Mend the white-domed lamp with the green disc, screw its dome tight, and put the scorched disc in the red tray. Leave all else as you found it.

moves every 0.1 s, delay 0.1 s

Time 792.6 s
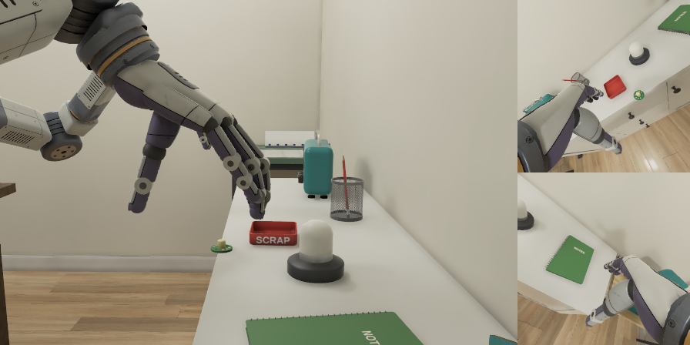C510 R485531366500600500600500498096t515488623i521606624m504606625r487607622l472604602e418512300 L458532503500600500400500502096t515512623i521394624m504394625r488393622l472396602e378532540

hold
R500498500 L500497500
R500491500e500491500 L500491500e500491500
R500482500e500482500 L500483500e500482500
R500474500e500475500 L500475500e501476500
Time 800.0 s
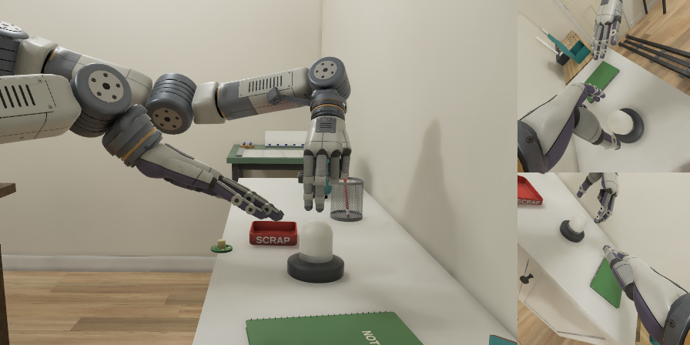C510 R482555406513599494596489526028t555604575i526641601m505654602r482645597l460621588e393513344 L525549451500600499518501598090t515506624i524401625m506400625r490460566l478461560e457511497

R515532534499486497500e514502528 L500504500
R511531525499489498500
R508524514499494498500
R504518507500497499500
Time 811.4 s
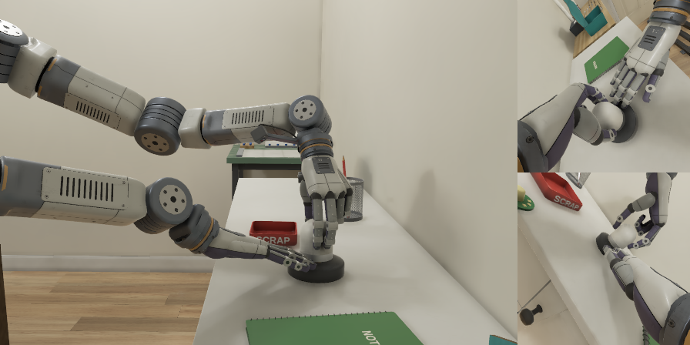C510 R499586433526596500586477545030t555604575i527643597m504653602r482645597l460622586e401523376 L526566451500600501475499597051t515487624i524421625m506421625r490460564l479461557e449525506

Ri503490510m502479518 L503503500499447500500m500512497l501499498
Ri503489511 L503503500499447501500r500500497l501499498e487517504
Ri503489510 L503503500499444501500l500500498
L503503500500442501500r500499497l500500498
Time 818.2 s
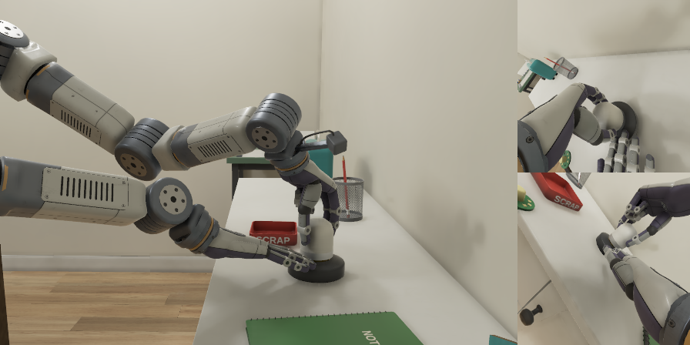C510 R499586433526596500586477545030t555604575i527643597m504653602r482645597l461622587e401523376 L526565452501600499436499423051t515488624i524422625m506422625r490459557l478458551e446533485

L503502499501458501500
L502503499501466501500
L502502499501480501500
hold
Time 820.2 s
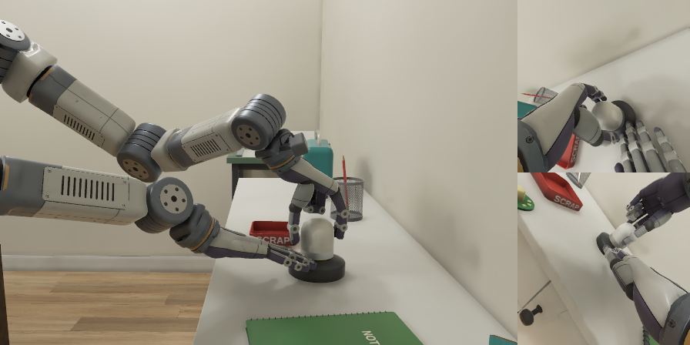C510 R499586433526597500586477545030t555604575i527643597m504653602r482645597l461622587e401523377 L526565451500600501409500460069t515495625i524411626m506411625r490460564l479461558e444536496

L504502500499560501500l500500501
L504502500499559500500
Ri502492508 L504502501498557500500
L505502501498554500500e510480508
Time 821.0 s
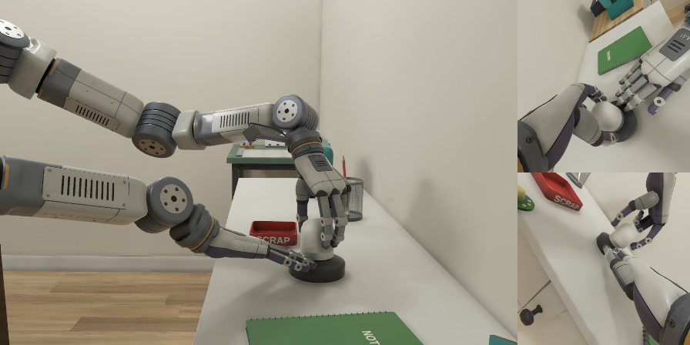C510 R499586433526597500586477545030t555604575i527643597m504654602r482645597l461622587e401523377 L526565452500600501456499590069t515495625i524411626m506411625r490460566l479461559e447526512

Rm504478519 L504502500500537500500
L504503500500533500500
L503503500500525500500
hold
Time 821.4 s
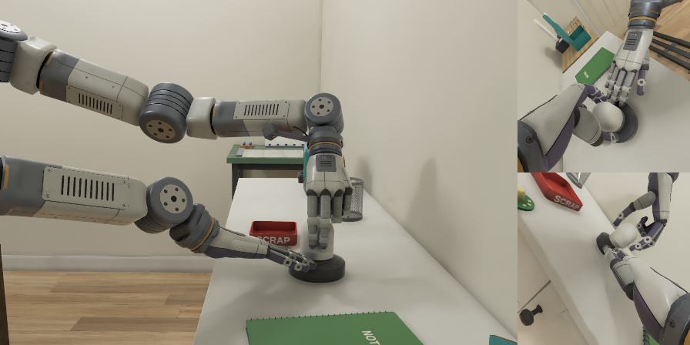C510 R499586433526596500586477545030t555604575i527643597m504654602r482645597l461622587e401523377 L526565452500600500507500600069t515495625i524411626m506411625r490460566l479461559e455516497

Ri502492509
hold
Rm505478518 L503503501500500501500
Ri502493507
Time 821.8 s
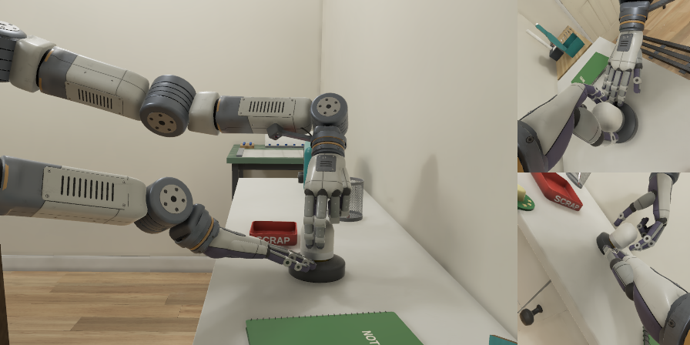C510 R499586433526597500586477545030t555604575i527644597m504654602r482645597l461622587e401523377 L526565452500600500517500598069t515495625i524411626m506411625r490460566l479461559e456512493

Ri502493508
Rm504477519 L503503500
Ri502493507
Ri501492509
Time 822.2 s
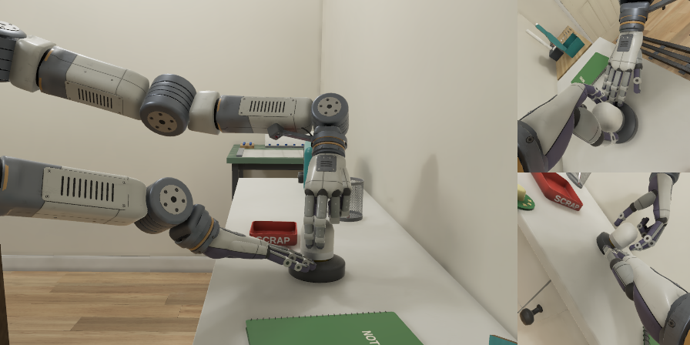C510 R499586433526597500586477545030t555604575i527644596m505654601r482645597l461622587e401523377 L526565451500600500517500598069t515495625i524411626m506411625r490460566l479461559e456512492

Ri502492508
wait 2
Ri502493507 L503503501500499500500t500492500i500507500m500508500
Ri502493506 L504503501500497500500t500489500i500511500m500512500
Ri502493505 L505503501500494500500t500489500i500511500m500512500
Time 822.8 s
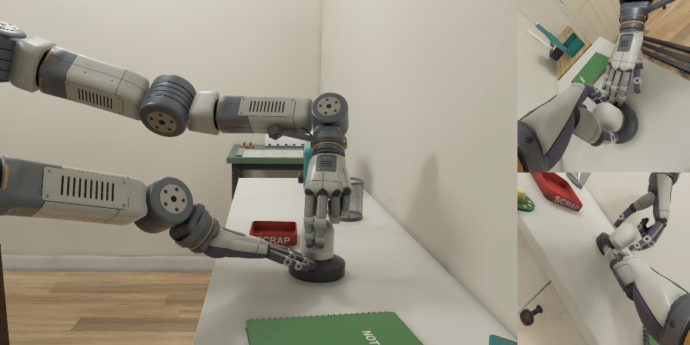C510 R499586433526597500586477545029t555604575i527643598m504653602r482645597l461622587e401523377 L526565451500600500517500599062t515492625i524415626m506415625r490460566l479461559e456512492

Ri502494504 L505503501500489500500t500496500i500505500m500505500
Ri502495504 L504503501500478500500t500498500i499501500m500502500
Ri502494504 L504503502500466501500t500490499i499504499m500505498r500500498l500500498
L503503501500458501500t500482498i499508499m499509498r500500497
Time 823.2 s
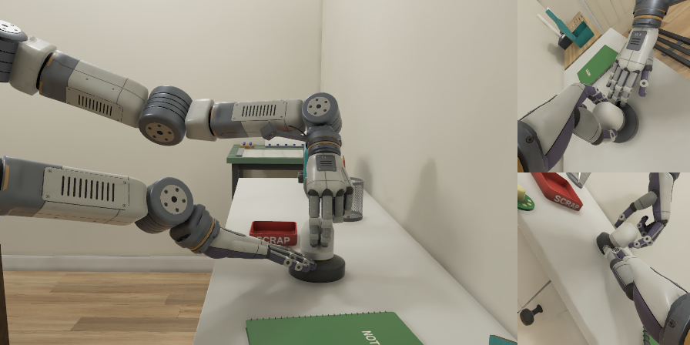C510 R499586433526597500586477545030t555604575i527644596m504654601r482645597l461622587e401523377 L526565451500600501502499600053t516489625i524420626m507420626r490460566l479461559e454518499

Ri501492507 L503503501499453500500t500480497i499510499m499511497l501500497
Ri501494506l500501498 L503502501499449499500t500479496i499512498m500512497r500500497l501499497
Ri501495505m505476520 L503502501499447500500m500512497r500500497
Ri501494506l499502497 L503502500499448500500r500500497l500500498e489515506
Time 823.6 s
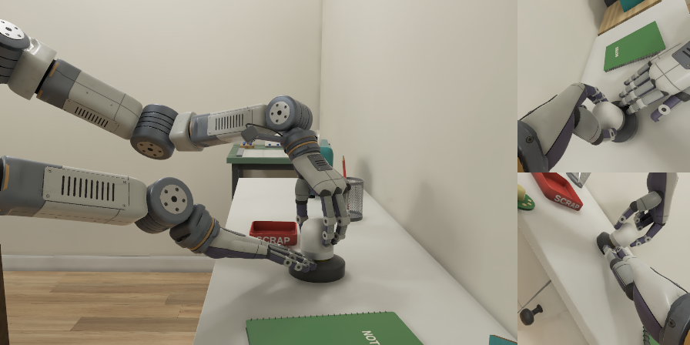C510 R499586433526597499586477545030t555604575i527643595m504654601r482645597l461622587e401523377 L526565452500600500437500578051t516486624i525421625m506420625r490460562l479461556e446527513

Ri501495506l499502497 L503502500500446500500t500480497r500500497l500500498
Ri501494507 L503502500500443500500
Ri501495507m505476521 L504502501500441500500i498511499r500499497l500499498
Ri501494508 L504502501500440500500
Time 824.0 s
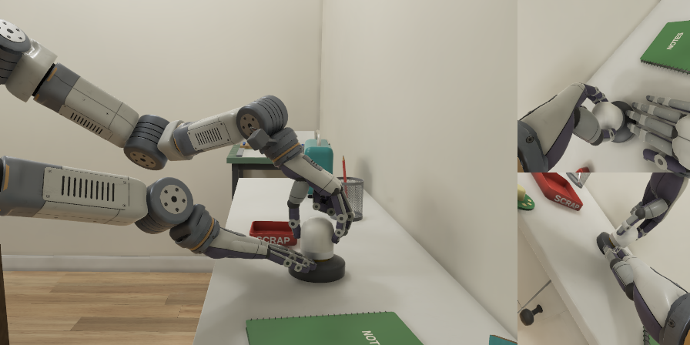C510 R499586433526597499586477545030t555604575i527643596m504654601r482645597l460621587e401523377 L526565452500600500403500526051t515487624i525421625m506420625r490460560l479460554e443533512

Ri501492509m505475521 L503502501500441500500
Ri501493508m505476521 L503502501500440500500r499499498l500499498
Rm505476520 L503502501500440500500
L503502501501441501500e514477440
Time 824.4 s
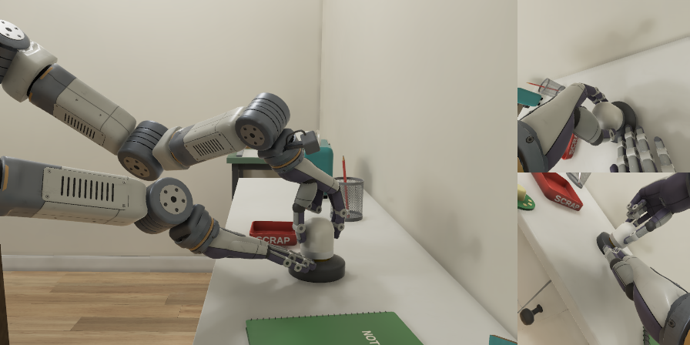C510 R499586433526597500586477545030t555604575i527644596m504654601r482645597l460621587e401523377 L526565452500600499420500440051t515487624i524421625m506421625r490458557l478459552e445535494

Ri500493507 L503502500501447501500
L503501500501455500500
Rm505476520 L503501500500461500500
L502501500500471500500
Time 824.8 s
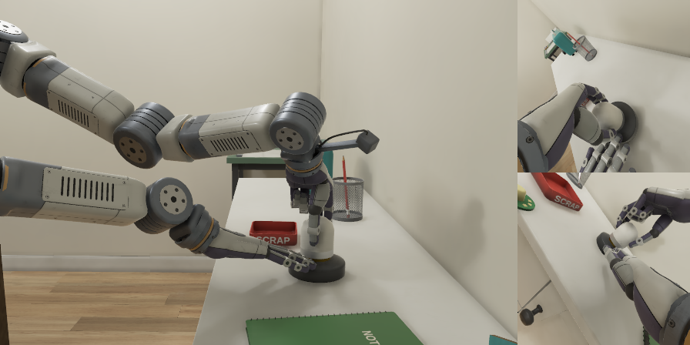C510 R499586433526596500586477545030t555604575i527643597m504654602r482645597l460621587e401523376 L526564452501600500476500403051t515487624i524421625m506421625r490458556l478459551e449525473

L502501500500484501500
hold
Ri500494507m505476519 Lt502479497r500499499l500499500
L503503501
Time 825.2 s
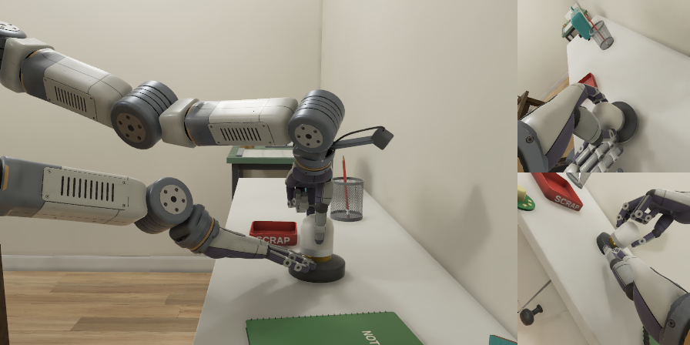C510 R499586433526596500586477545030t555604575i527643597m504654602r482645597l460621587e401523377 L526564452500600500497500400051t515487624i524421625m506421625r490458556l478459551e452515464

hold
hold
L503496501
R497517496 L504487502500502500500
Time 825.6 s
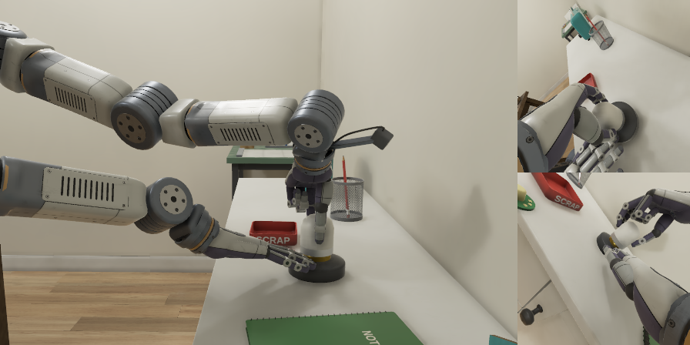C510 R499586433526597500586477545030t555604575i527644597m504654601r482645597l460621587e401523377 L526564452500600500496500400051t515487624i524421625m506421625r490457556l478458551e452516464

R497510497m505475520 L509478510500509500500
R498503497i501494507 L514477520500518500500
R498495498m505476519 L521483532500527501500
R498489498i500495505 L523492539500533501500
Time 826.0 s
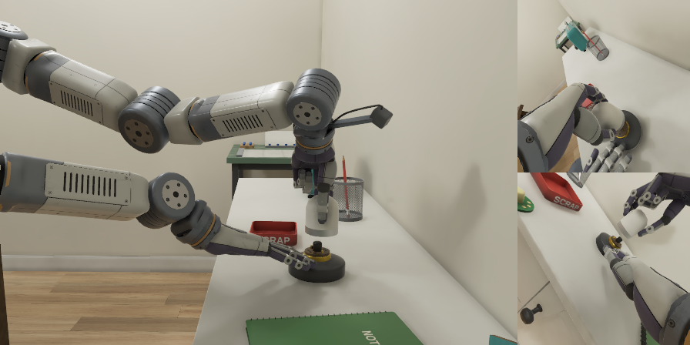C510 R499585433524597498587479545027t555604575i528641600m505651605r482645597l460621587e402522376 L529555456501600499481500402051t515487624i524421625m506421625r490457556l478458551e452518470

R496489496i499496504m504479515 L524503541501536500500e497516555
R496491495i499503496m503482512e501495496 L522514538500537499500
R497496496m501488507 L517527530500537500500
Ri500505494m498504498 L512536521500535500500
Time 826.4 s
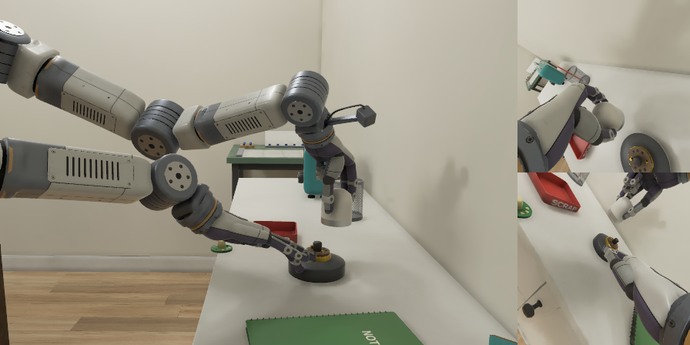C510 R498580432520598495588485545015t555604575i527639602m509629621r482645597l460621587e403519374 L538557472500600500437500422051t515487624i524421625m506421625r490457556l478458551e452524490

Ri500504496m496518488 L506538511500530500500
Rm496520486 L503534505499522499500
R499500499i500501499m497514489 L501524501499512499500
Rm499509491 L500516500
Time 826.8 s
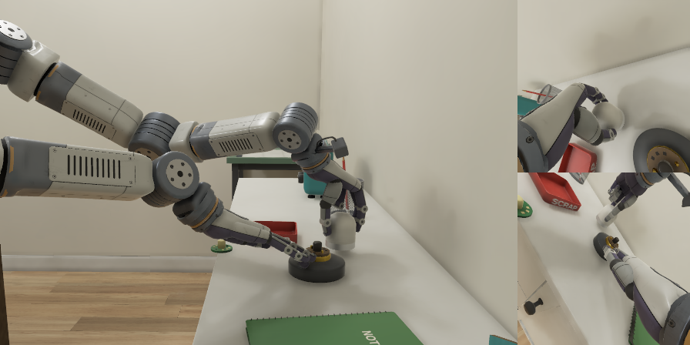C510 R498580431518598495588486545026t556604575i527644597m505646610r482645597l460621587e403519374 L541570476500600500413500450051t515487624i524421625m506421625r490457556l478458551e447531503

Rm500506493 L500508500500501500500
L500505500
Rm500502498 L500502500
hold
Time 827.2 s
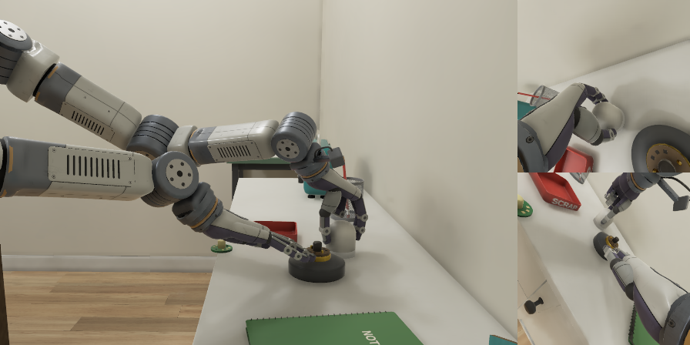C510 R498580431518598495588486545029t555604575i527643597m505653602r482645597l460622587e403519374 L541573476500600500412500452051t515487624i524421625m506421625r490457556l478458551e446532504

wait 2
L500502500t501484498i499508499m500508498
Lt500495500i500503500m500503500
Lt500501500i500499500m500499500
L500501500t500503500i500497500m500497500
L500495500t500504500i500495500m500495500
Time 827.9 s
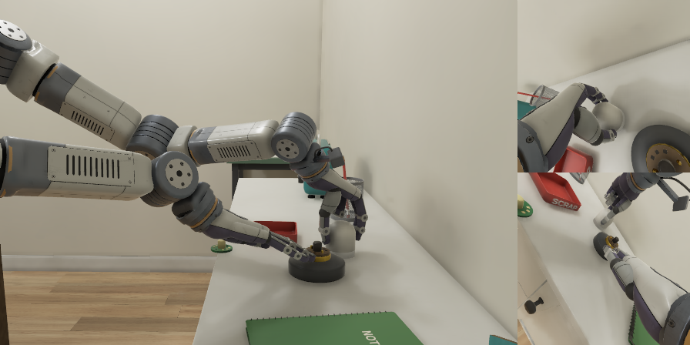C510 R497580431518598495588486545030t555604575i527643597m504653602r482645597l460622587e403519374 L541573476500600500412500452054t515489624i524420626m506420625r490457556l478458551e446532503

L500486499t500511500i500487500m500487500r500501504l501502503
L499472497t500509500i500490500m500490500l501503505
L495464492t500505500m500494500r500502507l500501503
L488468480500501500500r500501503l500501506
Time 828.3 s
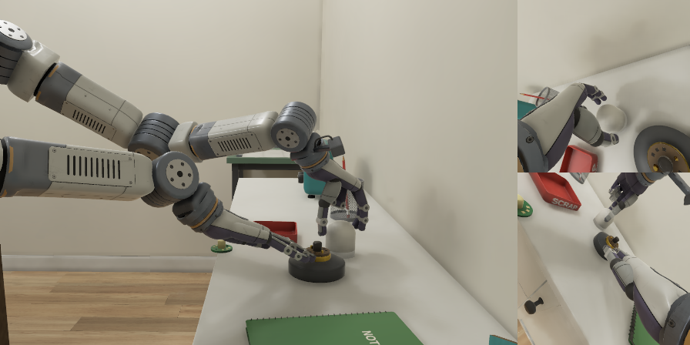C510 R498580431518598495588486545030t555604575i527643597m504653602r482645597l460622587e403519374 L541567475500600500412500452074t515498625i524409626m506409625r490458559l478460554e446531504

L480478467500502500500r500500502e501500494
L475490459r500500502l501501504e499505490
L476496459500501500500
L479500465500501501500r500500502
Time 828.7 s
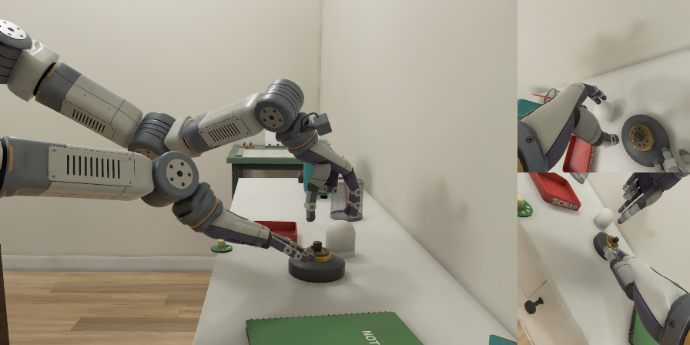C510 R497580431518598495588486545030t555604575i527643597m504653602r482645597l460622587e403519374 L533559463500600500411500453074t515498625i524408626m506409625r490459563l478461559e447531502

L484501473500502501500r500500502
L489501481r500500502
L493501488500501500500
L497499494
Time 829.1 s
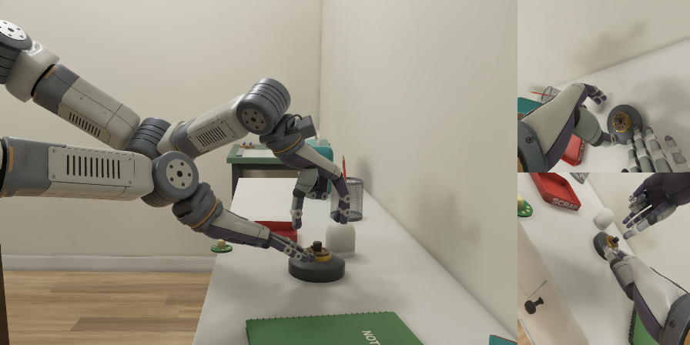C510 R497580431518598495588486545030t555604575i527643597m504653602r482645597l460622587e403519374 L527559453500600500411500455074t515498625i524408626m506409625r490459565l479461559e446533497

L498500497
hold
hold
L500500500
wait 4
L499499500
L498497500
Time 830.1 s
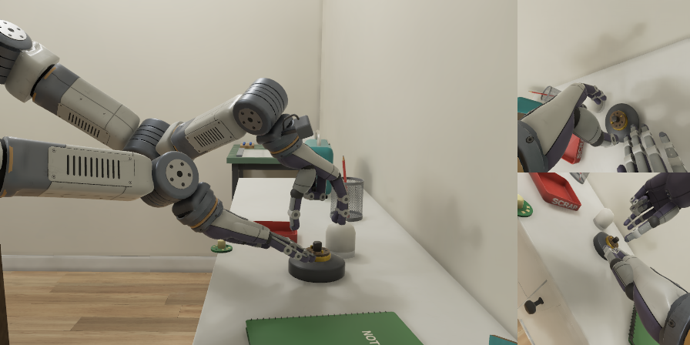C510 R497580431518598495588486545030t555604575i527643597m504653602r482645597l460622587e403519374 L526559452500600500411500455074t515498625i524408626m506409625r490459566l479461559e446534496

hold
L499499500
hold
hold
L501506500t500490500i499510500m500511500
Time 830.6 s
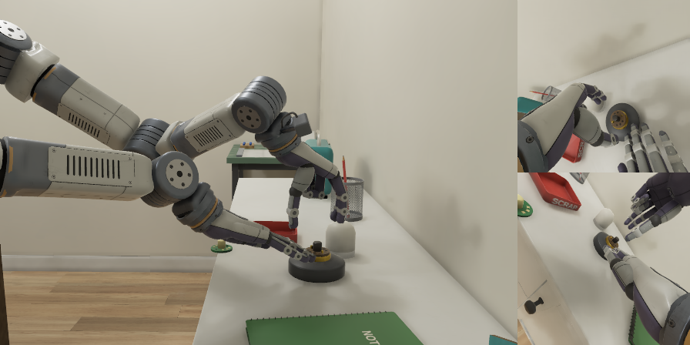C510 R498580431518598495588486545030t555604575i527643597m504653602r482645597l460622587e403519374 L525558452500600500411500455074t515498625i524408626m506409625r490459566l479461559e446534497

L501513500t500489500i499512500m500512500
L501520501500501500500t500489500i500511500m500512500
L501522501t500490500i500511500m500512500
L501519501t500490500i500512500m500512500
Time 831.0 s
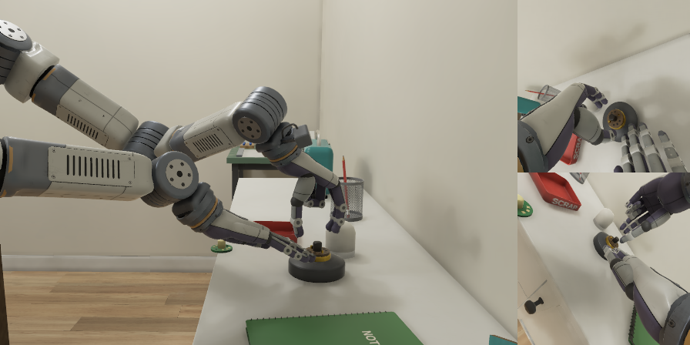C510 R497580431518598495588486545030t555604575i527643597m504653602r482645597l460622587e403519374 L526564452500600500410500456051t515487625i524420626m506421626r490459566l479461559e445535497

L500512500t500491500i500511500m500505500
L500507500t500491500i500506500m500505500
L500504500t500499499m500503499
Lt500492498i499505499m500508498r500500499l500500499
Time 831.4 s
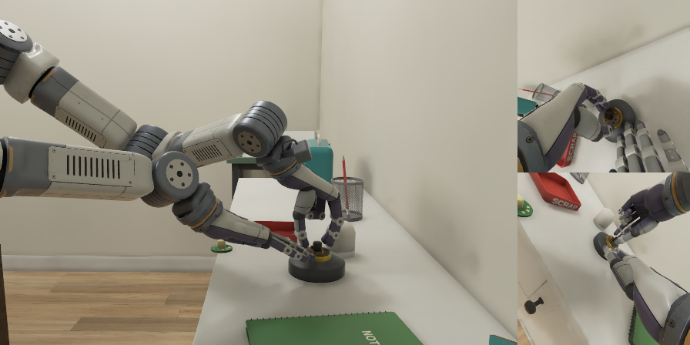C510 R497580431518598495588486545030t555604575i527643597m504653602r482645597l460622587e403519374 L526568452500600500410500456030t515476625i524432626m506430626r490459566l479461559e443537497

Lt500498499i500502499m500501499r500500501l501500500
Lt500491499i500504499m500502499r500500499l500500499
Lt500502501i500499500m500499501r500500501l500500501
Lt500497500i500501500m500502500r500500499l500500499
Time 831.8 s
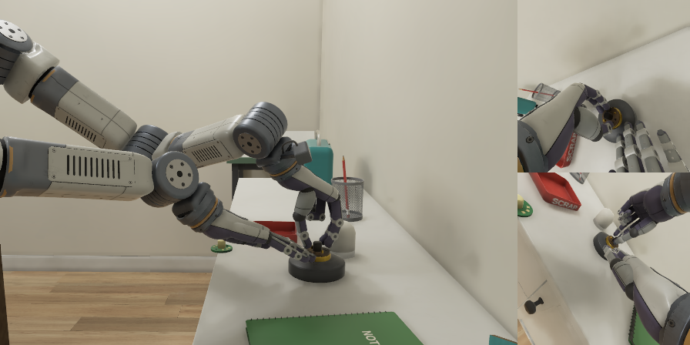C510 R498580431518598495588486545030t555604575i527643597m504653602r482645597l460622587e403519374 L526568452500600500410500456021t515471623i524435625m506434624r490459565l479461559e443537497

Lt500494501i500508501m500509501r500500501l500500501
Lt500498500i500500501m501500500
Lt500493498i500503499m500502499r500500499l500500499
Lt500496500i500504499m500504500r500500501l501500500
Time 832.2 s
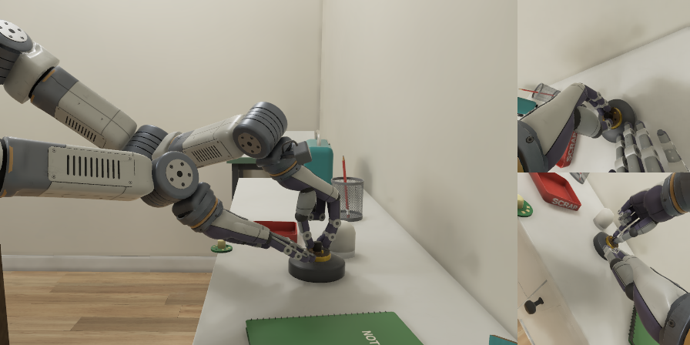C510 R498580431518598495588486545030t555604575i527643597m504653602r482645597l460622587e403519374 L526568452500600500410500456013t515467624i524439626m506439625r490460566l478461559e443537497

Lt500498501i500505500m500504501
Lt500504501m500503501r500500501
Lt500499500i499500500
Lt501492497i499502498m500502498r500500498l500500499
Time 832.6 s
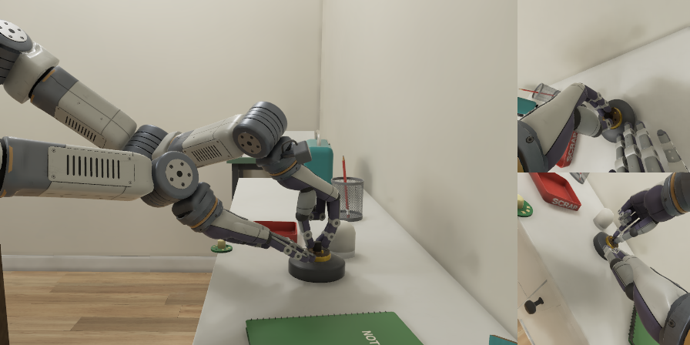C510 R497580431518598495588486545030t555604575i527643597m504653602r482645597l460622587e403519374 L526568452500600500410500456011t515468625i524442626m506441625r490460566l479461559e443537497

Lt501487496i499504498m499504497r500500497l500500497
Ll501500497
L500495500t501492498m500503499r500500497
L500487501r500500497l501499497
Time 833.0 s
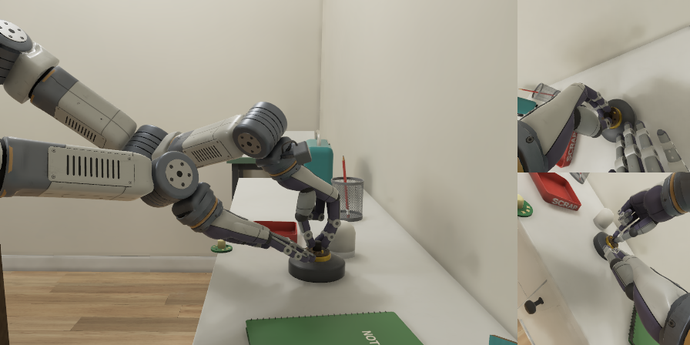C510 R497580431518598495588486545030t555604575i527643597m504653602r482645597l460622587e403519374 L526568452500600500410500456007t515464623i523441625m506443624r490460563l479461557e443537497

L497480510500505500500i499505498
L490478527500513500500r500500497e495496540
L484484544500521500500r500500497l500500498e485497562
L480492554499526500500e476495574
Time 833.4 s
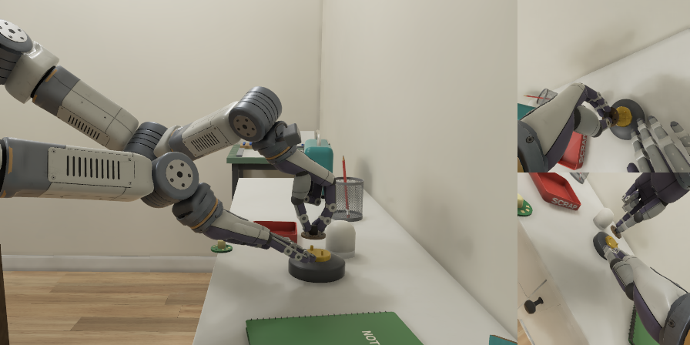C510 R498580431518598495588486545030t555604575i527643597m504653602r482645597l460622587e403519374 L524561458500600500406500466007t515465624i523441625m506443624r490460560l479460554e443536503

L479498557499529501500t501491497i499506498m500503499r500499497l500500498
L478500557500530501500t501489497i499507498m500504499l500499498
L479500555500531500500t501489496
L479502555500531500500i499508498m499505498r499499499
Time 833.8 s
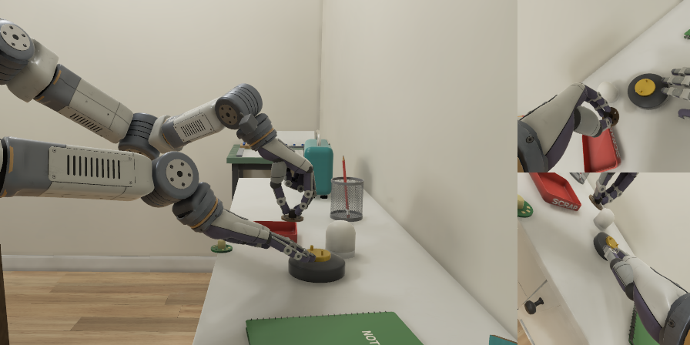C510 R498580431518598495588486545030t555604575i527643597m504653602r482645597l460622587e403519374 L516560480500600500400500504007t515464624i523441625m507443625r491459557l479460552e433532532

L482506549499529500500l500499499
L486514538499527500500r499499499
L492518524499521500500
L496516511500512500500
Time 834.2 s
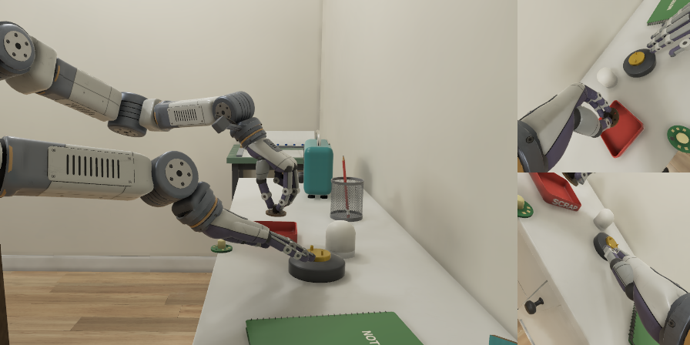C510 R497580431518598495588486545030t555604575i527643597m504653602r482645597l460622587e403519374 L509564498500600500409500542006t515464623i524442625m506444624r490458556l478458551e420520553

L499511503500505501500
L500507501t501493498i499505498m500501499r500499500
L500504500
hold
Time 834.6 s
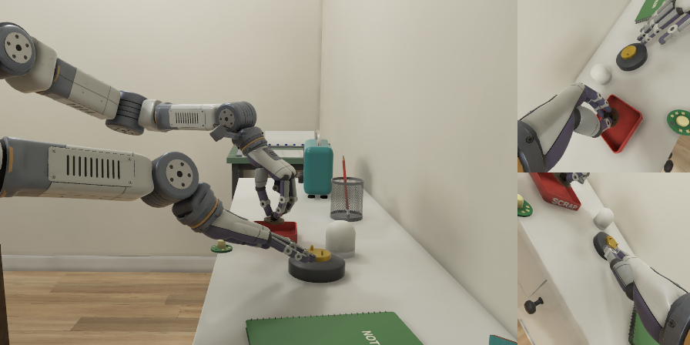C510 R498580431518598495588486545030t555604575i527643597m504653602r482645597l460622587e403519374 L509568499499600500412500548007t515464624i524442625m506443624r490458556l478458551e418519555

hold
hold
L499509500
L498518501
L498522501
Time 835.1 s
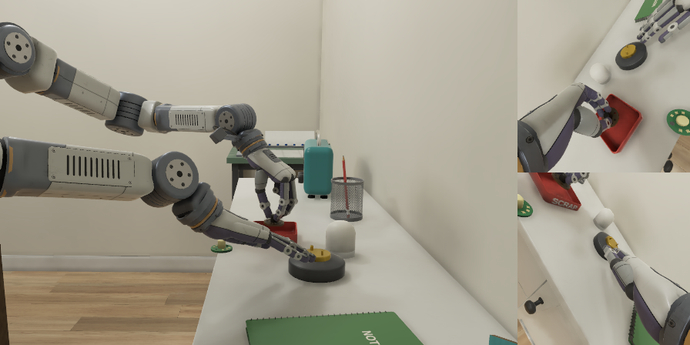C510 R497580431518598495588486545030t555604575i527643597m504653602r482645597l460622587e403519374 L509570499499600500412500548007t515465624i524442625m506443624r490457556l478458550e418519554

L499517501
L500511500
L500506500
hold
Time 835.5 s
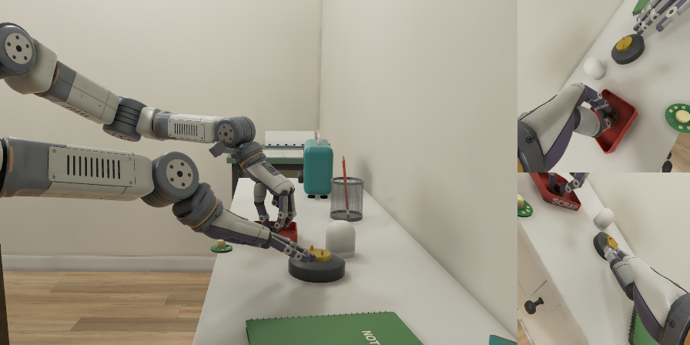C510 R498580431518598495588486545030t555604575i527643597m504653602r482645597l460622587e403519374 L508576499499600500412500548007t515465624i524442625m506443624r490457556l478458550e417522554

L500501500
hold
hold
Lt500496499i499503499m500501500
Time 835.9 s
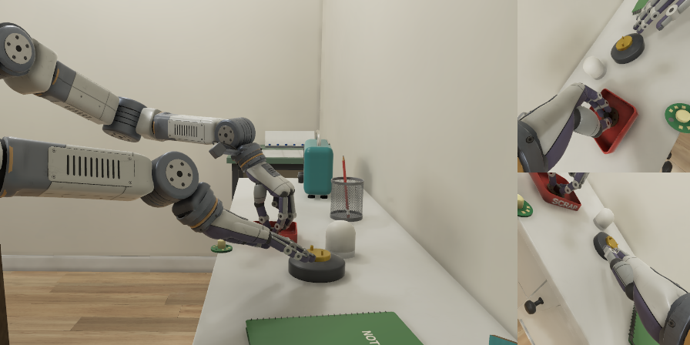C510 R497580431518598495588486545030t555604575i527643597m504653602r482645597l460622587e403519374 L508576499499600500412500548007t515465624i524442625m506443624r490457556l478458550e417523553

L500501500t500499500i500499500m500500501
Lt500502500i500498500m500498500
L500500500t500504500i500496500m500495500
L500494500t500511500i500489500m500488500r500501502l500501501
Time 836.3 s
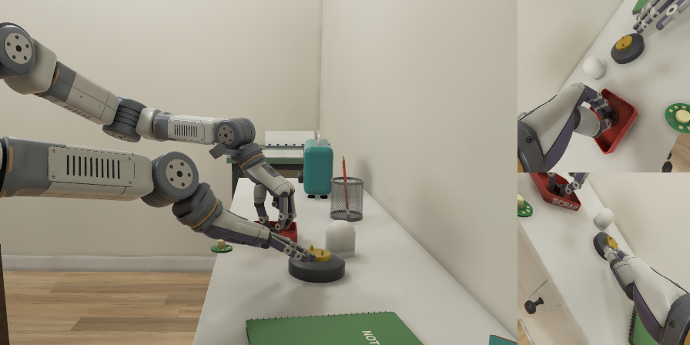C510 R497580431518598495588486545030t555604575i527643597m504653602r482645597l460622587e403519374 L508576499499600500412500548010t515466624i524440625m506442624r490457556l478458550e417523553

L499486499500501499500t500519500i500480500m500479500r500503503l500502505
L491479494500504499500i500484500m500483500r500502506l500501504
L481477487500507500500m501490500l501502504
L470483479500509500500m501497501r500500503l501501504
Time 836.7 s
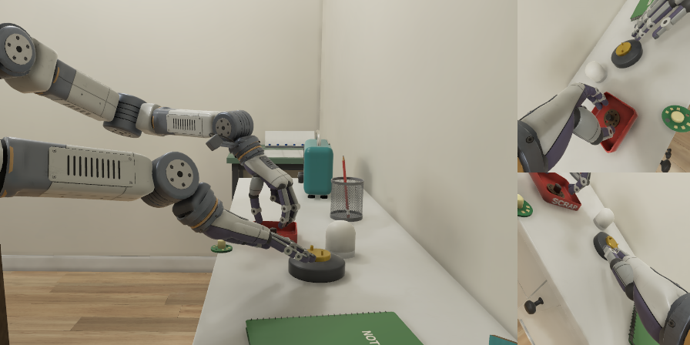C510 R498580431518598495588487545030t555604575i527643597m504653602r482645597l460622587e403519374 L507572499500600500413500550043t515482624i524423625m506424625r490460559l478460554e417520555

L463491474500510500500r500500502l501501504
L460498472500511500500r500500502l500499503
L463499475500511501500r500500502l500500502
L469500479500511501500r500500502
